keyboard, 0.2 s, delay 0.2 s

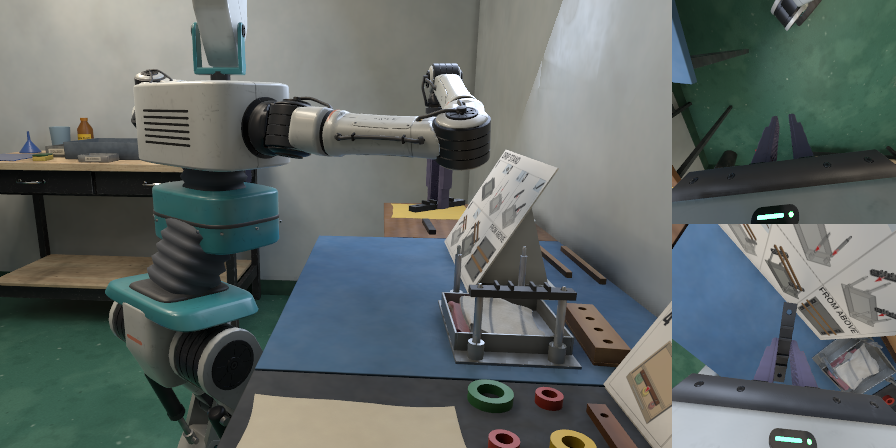R 223 205 1102, 0 100 0, 55 0 -83, 21. L -277 250 1513, -5 97 24, -98 0 -18, 19. Base. Camera 1180, 0 23 97, 100 0 0

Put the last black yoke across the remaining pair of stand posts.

R> d15 r11 s42 e9 x21
